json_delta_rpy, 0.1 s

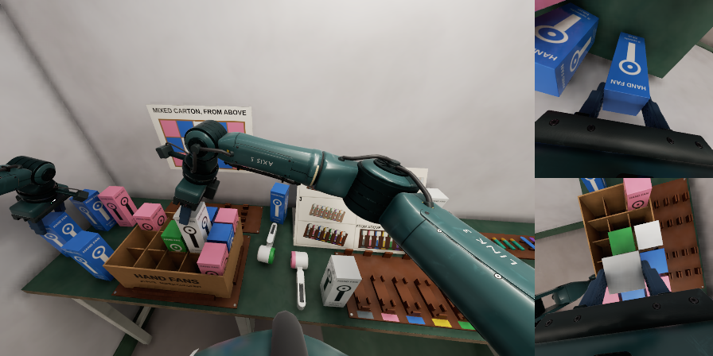R 412 227 251, 1 40 -92, 100 0 1, 55. L 422 706 142, -5 40 -91, -99 -13 0, 55. Base. Head 5 36. Camera 116 8 578, 81 7 -59, 9 -100 0

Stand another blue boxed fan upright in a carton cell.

{"right": {"position": {"x": -1.0, "y": 0.0, "z": -14.5}, "rotation": {"roll": 0.0, "pitch": -1.0, "yaw": 0.0}, "grip": 0.47}, "left": {"grip": 0.48}}
